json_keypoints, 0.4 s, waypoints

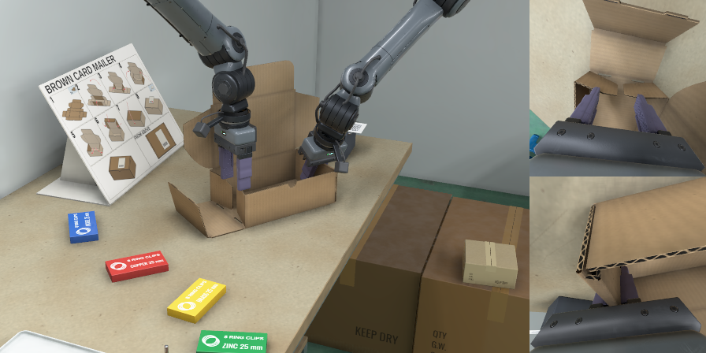R 384 -80 831, 46 1 -89, 1 100 1, 14. L 360 137 887, -2 0 -100, 100 -1 -1, 62. Base. Camera -870 853 1517, 77 -50 -40, -54 -84 1
{"right": {"points": [328.9, -81.2, 937.2, 383.8, -97.7, 830.4, 384.1, -63.3, 830.8]}, "left": {"points": [361.5, 137.7, 1006.5, 400.9, 136.8, 885.9, 318.6, 137.4, 887.2]}, "base": [0.0, 0.0, 0.000]}

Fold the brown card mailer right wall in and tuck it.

{"right": {"points": [326.9, -80.9, 921.8, 383.3, -97.0, 815.9, 383.8, -65.6, 816.1]}, "left": {"points": [358.4, 138.5, 999.6, 397.1, 137.5, 878.7, 314.4, 138.2, 880.5]}, "base": [0.2, 0.0, 0.000]}
